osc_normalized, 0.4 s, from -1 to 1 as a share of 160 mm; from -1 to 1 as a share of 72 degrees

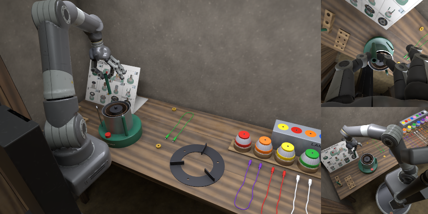R 538 313 1127, 2 -2 -100, 56 -83 3, 11, tips 0 -20 175, 30 95 176, 0 15 177, -30 94 176. Base. Camera -260 -678 1764, 64 50 -58, 57 -82 -8

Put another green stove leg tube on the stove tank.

[0.160, -0.472, 0.130, -0.005, -0.005, -0.023, 1.00, 0.000, 0.000, 0.000, 0.000, 0.000, 0.000, 0.000, 0.000, 0.000, 0.000, 0.000, 0.000, 0.000, 0.000, 0.000]
